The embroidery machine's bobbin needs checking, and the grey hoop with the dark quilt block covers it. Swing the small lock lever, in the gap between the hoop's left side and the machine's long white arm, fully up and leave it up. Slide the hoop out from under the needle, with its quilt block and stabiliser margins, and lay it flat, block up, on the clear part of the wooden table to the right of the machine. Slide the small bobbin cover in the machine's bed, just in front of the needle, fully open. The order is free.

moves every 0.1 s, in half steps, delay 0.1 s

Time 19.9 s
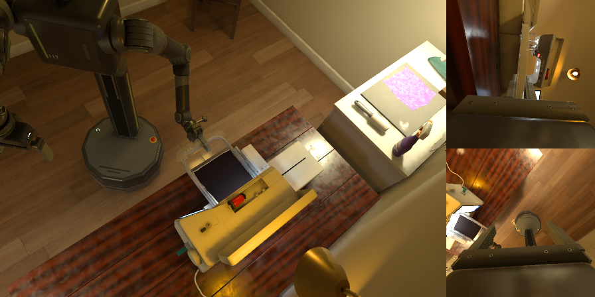C562 R405682331500600500401500512110e376654393 L532813407561501421501400500012e491761503

L470498539
L466498546
L462496550499502499500
L454496554499506499500
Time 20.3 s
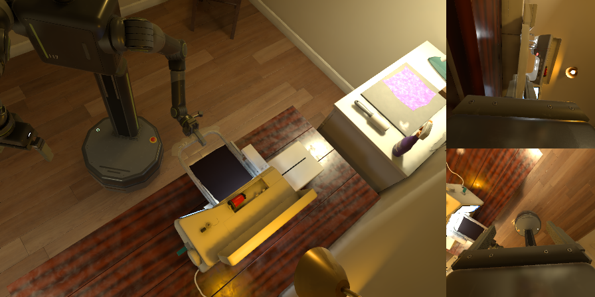C562 R405682331500600500401500512110e376654393 L526813415561500420500400500012e485759508

L440494556499512499500
L423492561499520499500
L405492551497526500500
L391492530497532500500
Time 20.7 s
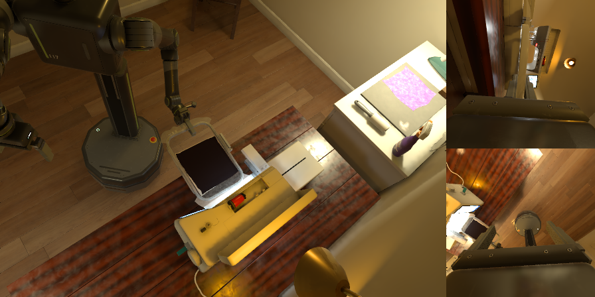C562 R405682331500600500401500512110e376654393 L511812428550501414500400499012e476754518

L385494503499536499500
L385496479499538499500
L393498455497536500500
Re501496504 L402500439499534501500
